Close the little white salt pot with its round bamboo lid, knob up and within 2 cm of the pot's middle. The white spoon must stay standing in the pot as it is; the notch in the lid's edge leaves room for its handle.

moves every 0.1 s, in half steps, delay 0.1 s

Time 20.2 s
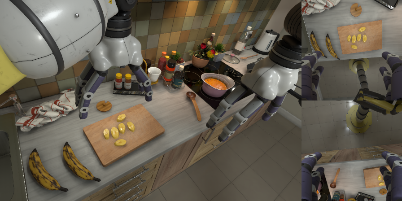C543 R591606353500600500412500452202t529383735i529616735m471616735r471384735e706547341 L479606363500600500588500548202t529617735i529383735m471383735r471617735e431551259

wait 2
R500502500 L500502500
Re502492504 Le496492500
Re504486505 Le493486499
Re504482505 Le493482499
Re505482506 Le491484500
Re505478506 Le490480498
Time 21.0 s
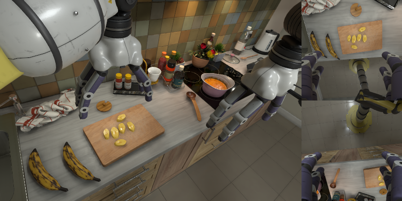C543 R591606353500600500412500453202t529383735i529616735m471616735r471384735e707545342 L479606363500600500588500548202t529617735i529383735m471383735r471617735e430549259

Re506476508 Le488476499
Re507474510 Le488474499
Re507472510 Le487474500
Re507470510 L500502500e487472500
Re505468511 Le487470500
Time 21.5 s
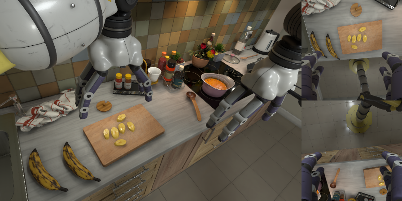C543 R591606353500600500412500453202t529383735i529616735m471616735r471384735e708538344 L479606363500600500588500548202t529617735i529383735m471383735r471617735e428543259

Re505468511 Le487470500
Re505470511 Le487472500
Re505470511 Le487472500
Re503470512 Le487470501
Re503468512 Le487470501
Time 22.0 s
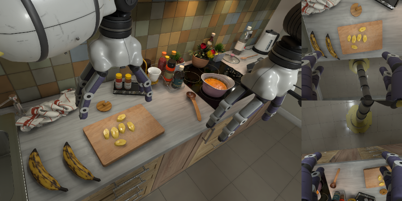C543 R592607353500600500412500453202t529383735i529616735m471616735r471384735e709530347 L479606363500600500588500548202t529617735i529383735m471383735r471617735e424535259

Re503468512 L500498500e489470501
Re503470512 Le489470501
Re502474510 Le489474501
Re502478508 Le492480502
Re503482505 L500498500e494482501
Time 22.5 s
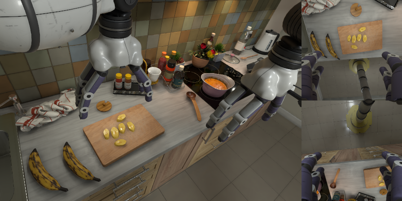C543 R591607353500600500412500453202t529383735i529616735m471616735r471384735e709522350 L479606363500600500588500548202t529617735i529383735m471383735r471617735e422527260

R500498500e502484504 Le494486501
Re502488504
R500498500
hold
hold
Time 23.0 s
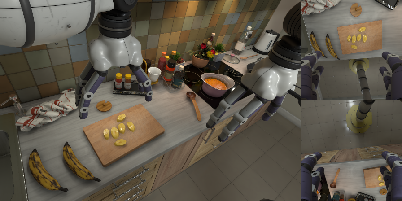C543 R591606353500600500412500452202t529383735i529616735m471616735r471384735e709518351 L479606363500600500588500548202t529617735i529383735m471383735r471617735e421523260

hold
R500498500
hold
L497498499
L497498497
L495498498
L492498497e499494494
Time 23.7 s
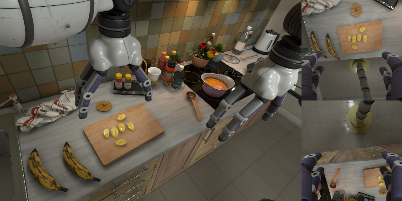C543 R591606353500600500412500453202t529383735i529616735m471616735r471384735e710519351 L478606363500600500588500548202t529617735i529383735m471383735r471617735e421524260

L490498498500498500500
L489496496
L487498495501498502500
L484496494e498498486
L484496494503498501500e499496483
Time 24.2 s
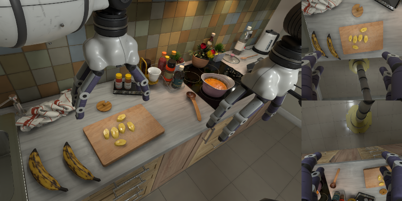C543 R591606353500600500412500453202t529383735i529616735m471616735r471384735e710518351 L476605362500600500587500549202t529617735i529383735m471383735r471617735e420523258

L483494492e498496481
L481496491500498500500e497498484
L479496492500498500500e496500482
L476494491501496502500e497498479
L475494489e497498479
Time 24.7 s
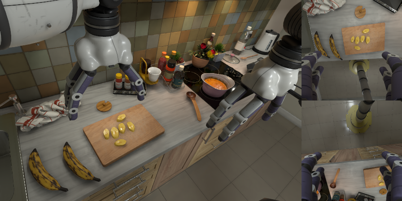C543 R591606353500600500412500453202t529383735i529616735m471616735r471384735e710518351 L471604360500600502587499550202t529617735i529383735m471383735r471617735e419523253

L475494489501498502500e496498478
L473494488501498502500e495500476
L472494487503496501500e495502474
L471494485e496502471
L471496485501496502500e496500473
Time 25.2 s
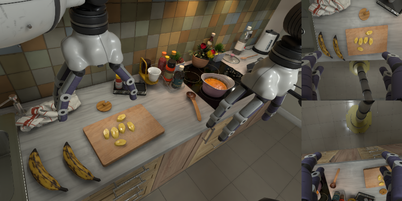C543 R591606353500600500412500453202t529383735i529616735m471616735r471384735e710518351 L464602357499600503585499552202t529617735i529383735m471383735r471617735e417524246

L468496484501496502500e496500473
L468496484e496502471
L467496482500498500500e495504469
L467496482502496499500e494504468
L467496480e494506468
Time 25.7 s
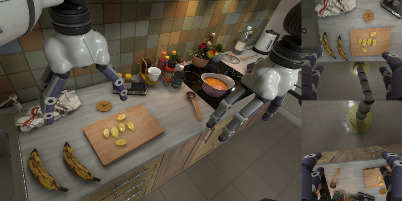C543 R591606353500600500412500453202t529383735i529616735m471616735r471384735e710518351 L456601353500600505584498554202t529617735i529383735m471383735r471617735e415525239

L466498478501496502500e494506468
L466500478500496500500e494508468
L468500479502496499500e496508467
L468502477e496508467
L467502476502496499500e495510465
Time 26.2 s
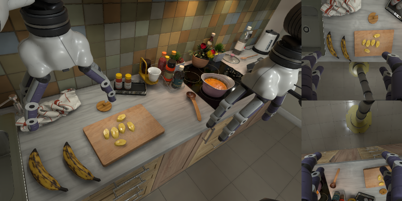C543 R591606353500600500412500453202t529383735i529616735m471616735r471384735e710518351 L447601348501600507582495557202t529617735i529383735m471383735r471617735e412528229

L467502476e493512466
L467506476502498499500e494514468
L469506477502498499500e494514468
L470508474501496497500e494516468
L470508474e493518470
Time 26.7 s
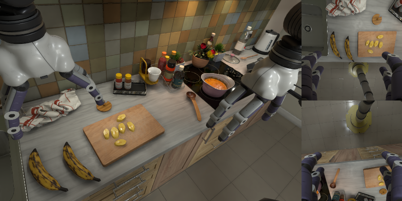C543 R591606353500600500412500453202t529383735i529616735m471616735r471384735e710518351 L439602341503600509580492559202t529617735i529383735m471383735r471617735e410533219

L471512476499498498500e493520470
L472512478501500497500e494520472
L473514475501500497500e493522470
L475514474501500497500e493522470
L478518477501498497500e492524473
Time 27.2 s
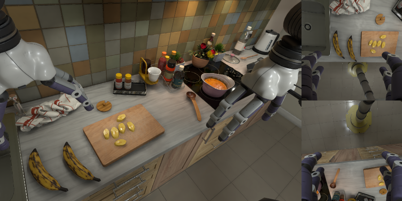C543 R591606353499600500412500453202t529383735i529616735m471616735r471384735e710518351 L431605335507599511579488559202t529617735i529383735m471383735r471617735e407541211

L479518479500500496500e494524477
L480518481500500496500
L482520480500500496500
L485522483501502497500
L488524484500502496500
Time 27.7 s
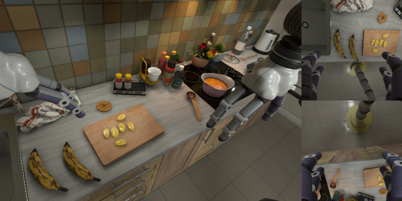C543 R591606353499600500412500453202t529383735i529616735m471616735r471384735e710518351 L426610330512598513579483559202t529617735i529383735m471383735r471617735e404549204

L491524484500502496500
L491526486500504496500e491532484
L494526487500504496500e490536487
L495526489502504495500e489542490
L498526492502504495500e490540492
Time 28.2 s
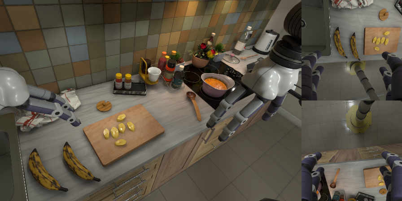C543 R591606353499600500412500453202t529383735i529616735m471616735r471384735e710518351 L424616326517597514579478557202t529617735i529383735m471383735r471617735e402559199

L501526493502506495500e489538496
L505528496500506496500e489538501
L505528497500508496500e488542503
L506528499500508496500e487542506
L507526501500508496500e487542506
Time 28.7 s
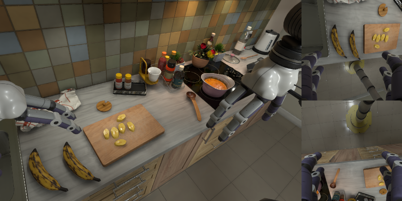C543 R592606353500600500412500453202t529383735i529616735m471616735r471384735e710518351 L425623324523596515581472552202t529617735i529383735m471383735r471617735e399569197

L510526502500508496500e489538505
L515526504502508495500e490540511
L516524506502508495500e490540511
L519524507501510497500e490536516
L517524508501512497500e490534518
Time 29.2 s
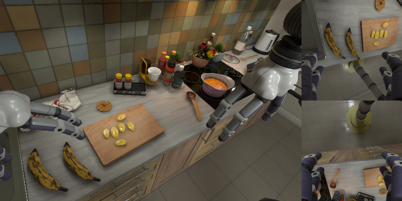C543 R591606353500600500412500453202t529383735i529616735m471616735r471384735e710518351 L428630325529594515583467545202t529617735i529383735m471383735r471617735e396580198

L519522509501512497500e490536518
L520520510503510497500e491536519
L521520512503510497500e492530521
L524518513501512497500e491528524
L524516513501512497500e492526526
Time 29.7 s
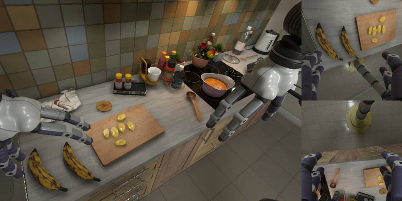C543 R591606353500600500412500452202t529383735i529616735m471616735r471384735e710518351 L433636327533593514586464535202t529617735i529383735m471383735r471617735e394588203

L526516514502512499500e493522528
L526516514502512499500e493522528
L525512515502514499500e494516525
L526512514502514499500e493516528
L526510514502512499500e495514527
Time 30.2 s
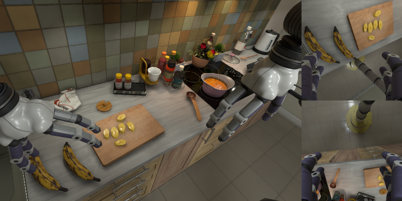C543 R591606353500600500412500452202t529383735i529616735m471616735r471384735e709518351 L440640331536593511589462524202t529617735i529383735m471383735r471617735e392594210

L526508514502512499500e494512529
L526508514503514501500e496508528
L525508515503514501500e494506529
L524506513501512502500e496506528
L524504513501512502500
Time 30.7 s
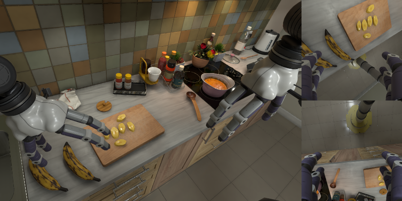C543 R591606353500600500412500452202t529383735i529616735m471616735r471384735e709518351 L447642335537593508592463512202t529617735i529383735m471383735r471617735e391597217

L526504512503512501500
L524504513503512503500
L521502512502512504500
L521500512502514504500e499496531
Re500496500 L520500510502512504500e499488527
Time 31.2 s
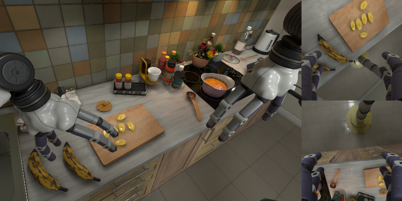C543 R591606353500600500412500452202t529383735i529616735m471616735r471384735e709518351 L453643338535594506594465501202t529617735i529383735m471383735r471617735e391597225

L519500509502512504500e502488523
L520498510502512504500e501488526
L521496512501514506500e502484532
L520496510501514506500e503482530
L517498508501512506500e502484523
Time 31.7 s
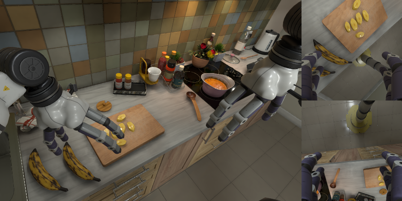C543 R591606353500600500412500452202t529383735i529616735m471616735r471384735e709517351 L458643340532595503594468491202t529617735i529383735m471383735r471617735e391595231

L511496506503510505500e502484519
L510496507501510506500e502482519
L510496507501508506500e502482519
L509496505501508506500e502486519
L509494505501510506500e502480514
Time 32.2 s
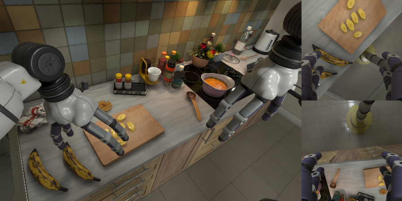C543 R592606353500600500412500452202t529383735i529616735m471616735r471384735e709518351 L461642342527596501595474482202t529617735i529383735m471383735r471617735e391590237

L506496504501510506500e503480516
L504494505501508506500
L504492505501506506500e503476512
L503494503501506506500e503480512
L503494501501508506500
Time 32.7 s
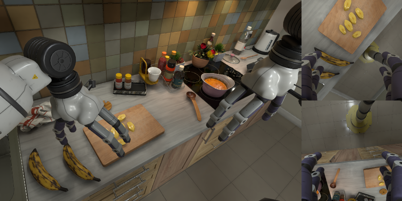C543 R591606353500600500412500453202t529383735i529616735m471616735r471384735e709518351 L462641343521598499594479474202t529617735i529383735m471383735r471617735e392586241

L503496501501508506500e504478509
L501494502501506506500
L501492502501504506500
L500494500500504504500e505478506
L498496501500506504500
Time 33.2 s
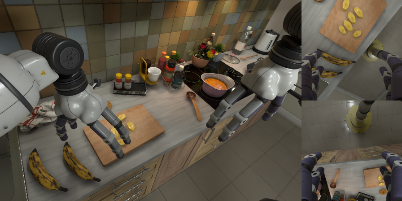C543 R592606353500600500412500453202t529383735i529616735m471616735r471384735e709518351 L462639343516599499594485468202t529617735i529383735m471383735r471617735e393581244

L498492501501506506500
L497494499501504506500e504480505
L496494500501504506500
L496494500500504504500
L497494499498504505500e503486505
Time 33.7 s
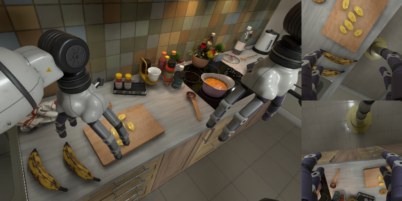C543 R591606353500600500412500453202t529383735i529616735m471616735r471384735e709518351 L461638343511599499593490464202t529617735i529383735m471383735r471617735e394576244

L497494499
L497494499500502504500e505480502
L496496500500502504500e504480500
L496496500500502504500e504480500
L497496499500502504500
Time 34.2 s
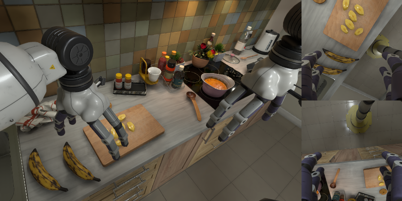C543 R591606353500600500412500453202t529383735i529616735m471616735r471384735e709518351 L460637343507600498592493462202t529617735i529383735m471383735r471617735e394572245

L497496499
L497496499500502504500
L496496500e503490501
L497496499499502503500e502490499
L497496499501502502500e503490497
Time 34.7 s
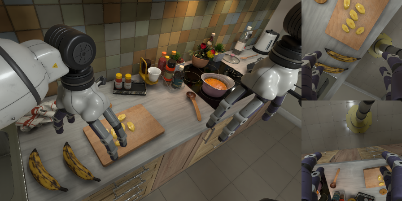C543 R591606353500600500412500452202t529383735i529616735m471616735r471384735e709518351 L459636343503600498592496460202t529617735i529383735m471383735r471617735e395569246

hold
L497498499
hold
L499500498499500503500
L500500500
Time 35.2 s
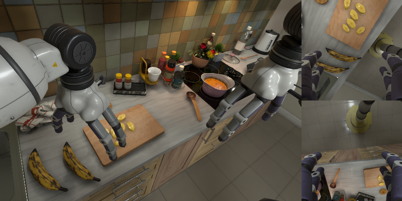C543 R591606353500600500412500452202t529383735i529616735m471616735r471384735e710518351 L459635343503600498591497459202t529617735i529383735m471383735r471617735e395568245

hold
hold
L499500498
hold
Lt500499500i500501500m500501500r500499500
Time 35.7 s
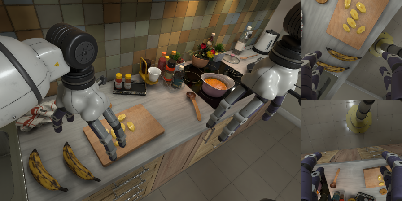C543 R591606353500600500412500452202t529383735i529616735m471616735r471384735e710518351 L458635343501600498591498459202t529617735i529383735m471383735r471617735e396567246

L499502503t500488500i500512500m500512500r500488500
L500506504
L499510512498502501500t500489500i500511500m500511500r500489500e500504515
L499516518496502502500t500494500i500511500m500511500r500489500e501506526
L496524526495502503500t500495500i500511500m500511500r500489500e507492534
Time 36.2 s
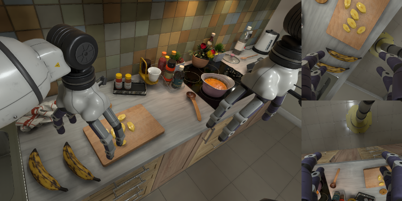C543 R591606353500600500412500452202t529383735i529616735m471616735r471384735e709518351 L458636344501600497591498459184t529605735i529396735m471396735r471604735e396568247

L496532535493500503500t500495500i500511500m500511500r500489500
L496534544493502503500t500493500i500511500m500511500r500489500
L496538553492502506500t500492500i500511500m500511500r500489500
L494540558492502506500t500492500i500511500m500511500r500489500
L494538562492502506500t500492500i500511500m500511500r500489500e530472574
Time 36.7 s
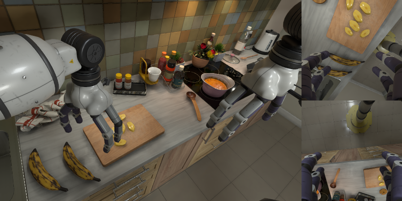C543 R591606353500600500412500453202t529383735i529616735m471616735r471384735e709518351 L457644353499599490591497458156t529594735i529413735m471413735r471587735e399563260

L494534564493502508500t500492500i500511500m500511500r500489500e532474575
L494528564494502507500t500491500i500511500m500511500r500489500e534480574
L494528564494502507500t500491500i500512500m500512500r500488500e537484575
L493524565493504508500t500490500i500512500m500512500r500488500e541484574
L493522567493504508500t500490500i500512500m500512500r500488500e544488577
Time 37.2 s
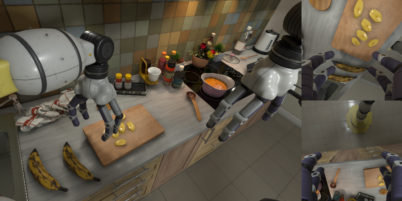C543 R591606353500600500412500452202t529383735i529616735m471616735r471384735e709518351 L455653369494598480590497457126t529581735i529429735m471429735r471571735e409558281

L494520569493502508500t500490500i500512500m500512500r500488500e547494578
L494518569493502508500t500491500i500512500m500512500r500488500e549496577
L493516567493504510500t500489500i500512500m500512500r500488500e550502574
L492512570495504509500t500488500i500512500m500512500r500488500e554502574
L493512571495504509500t500488500i500512500m500512500r500488500e558504574
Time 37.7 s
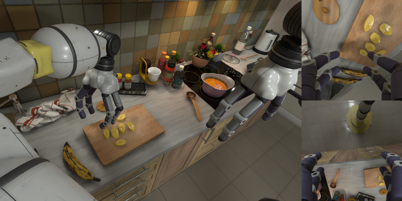C543 R591606353500600500412500452202t529383735i529616735m471616735r471384735e709518351 L453658386488595470589497455093t529565735i529447735m471447735r471553735e422557303

L493510571493502508500t500488500i500513500m500513500r500487500
L495510571493502508500t500487500i500513500m500513500r500487500
L494510569493504510500t500487500i500506500m500506500r500494500
L493508571493504510500t500487500i500506500m500506500r500494500
L494508569493504510500t500487500
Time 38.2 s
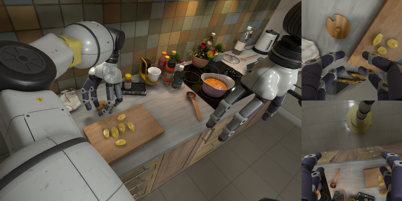C543 R591606353500600500412500452202t529383735i529616735m471616735r471384735e709518351 L452660404484591462589497454055t529545735i529465735m471465735r471535735e438561323

L494508560493504510500t500498499i500506499m500506499r500494499
L493506547495504509500t500496498i500509497m500509497r500491497
L495504537497504508500t500497500i500500499m500500499r500500499
L497502528i500497501m500497501r500503501
L498502519501502506500
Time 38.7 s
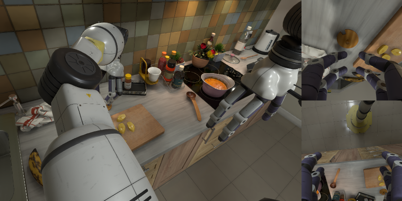C543 R591606353500600500412500452202t529383735i529616735m471616735r471384735e709518351 L450662418479587456588497453036t529534734i529473733m471473733r471527733e456571339

L498500510i500498501m500498501r500502501
hold
hold
hold
Lt500498500i500501500m500501500r500499500
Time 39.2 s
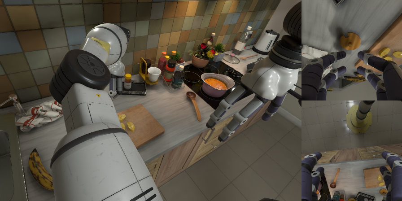C543 R591606353500600500412500452202t529383735i529616735m471616735r471384735e709518351 L450662420477587456588499452038t529532735i529468735m471468735r471532735e460572341

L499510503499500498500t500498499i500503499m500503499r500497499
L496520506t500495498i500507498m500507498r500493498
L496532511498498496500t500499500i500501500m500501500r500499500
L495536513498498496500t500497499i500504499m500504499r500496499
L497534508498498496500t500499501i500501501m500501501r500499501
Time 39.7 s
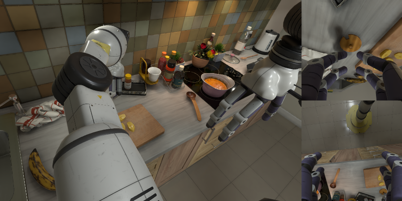C543 R591606353500600500412500453202t529383735i529616735m471616735r471384735e709518351 L449666422478587455588497452030t529528733i529473733m471473733r471527733e461575343

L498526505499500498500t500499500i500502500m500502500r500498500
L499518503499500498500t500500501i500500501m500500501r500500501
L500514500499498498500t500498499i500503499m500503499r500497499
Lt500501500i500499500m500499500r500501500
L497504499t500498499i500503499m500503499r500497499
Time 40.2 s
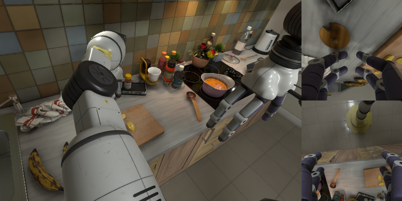C543 R592606353500600500412500452202t529383735i529616735m471616735r471384735e709518351 L449672423482587453589494454028t529527734i529474734m471474734r471526734e464582345

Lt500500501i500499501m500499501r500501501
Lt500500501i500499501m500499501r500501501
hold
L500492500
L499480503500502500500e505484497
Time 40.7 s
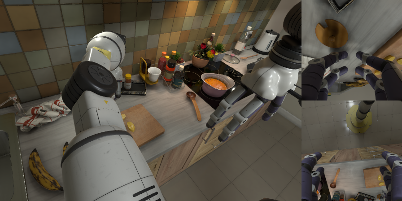C543 R591606353500600500412500452202t529383735i529616735m471616735r471384735e710518351 L449673423482587453589494454027t529527735i529474734m471474734r471526734e464582345

L496466511506504499500e497468495
L493460523512508497500
L485472540520512491500
L480492551525516486500
L475504560528518485500
